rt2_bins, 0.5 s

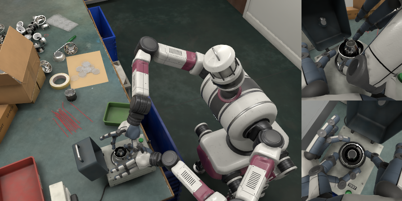R 755 -2 905, 51 29 -81, 54 -84 4, 66, tips 0 -43 145, 23 102 129, 0 40 147, -23 102 130. L 755 4 879, 73 -61 -31, -66 -74 -11, 80, tips 0 50 145, 23 -102 129, 0 -48 147, -23 -102 129. Camera 867 624 1975, -24 -60 -76, -93 37 0

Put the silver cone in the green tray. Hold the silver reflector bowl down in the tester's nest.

0 128 128 128 128 128 128 175 128 133 128 128 128 128 128 122 128 128 128 128 128 128 128 128 128 128 119 128 125 128 128 128 128 128 134 128 128 128 128
